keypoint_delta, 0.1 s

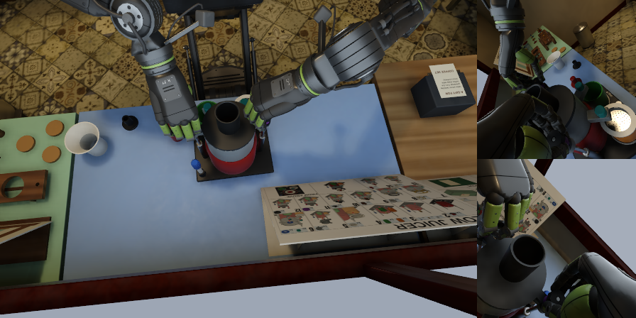R -110 498 234, 1 100 -1, 35 -1 -94, 17, tips 19 32 124, 18 63 125, 3 65 126, -12 58 121, -28 59 109. L 52 499 259, -2 100 -1, 100 2 7, 15, tips 17 -32 123, 23 -58 124, 2 -66 127, -12 -57 121, -27 -59 109. Base. Camera 1513, -2 96 29, 100 2 0

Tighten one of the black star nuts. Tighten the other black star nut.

R495501496504499488492500515t498538481i502476490m502484493r500500500 L498500499489500498516501500t499496499i499502499m501503499r500500500 B500500500
